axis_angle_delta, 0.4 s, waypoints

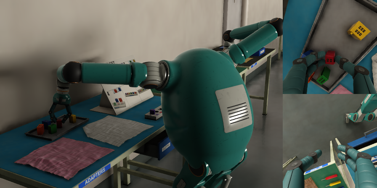R 249 -472 980, -1 0 -100, -2 100 0, 40, tips 0 -29 145, 12 28 146, -12 28 146. L 519 483 847, 11 16 -98, -57 -80 -19, 23, tips 0 21 145, 12 -19 146, -12 -19 147. Base. Camera -1154 1159 1481, 78 -56 -28, -59 -81 -2

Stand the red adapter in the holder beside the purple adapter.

right gripper: 4.0; thumb: 0.0 0.0 0.0; index: 0.0 0.0 0.0; middle: 0.0 0.0 0.0
left position: 0.0 0.0 0.0; gripper: 0.6; thumb: 0.0 -0.2 -0.1; index: 0.0 0.3 -0.1; middle: 0.0 0.3 -0.1
